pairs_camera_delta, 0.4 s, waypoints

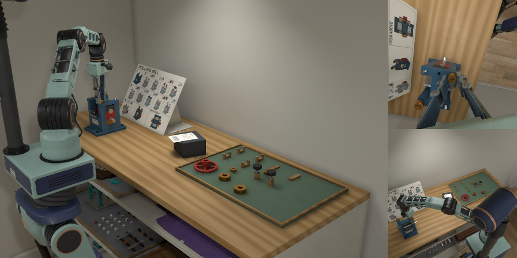R -448 -147 2181, 1 93 36, -39 33 -86, 25. Base. Camera 830, -1 -93 -36

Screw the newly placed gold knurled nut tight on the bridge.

position x=+0 y=+0 z=+0 rotation rx=+0.1 ry=-1.2 rz=-0.6 grip=-11 | base forward=+0 left=+0 turn_left=+0.0
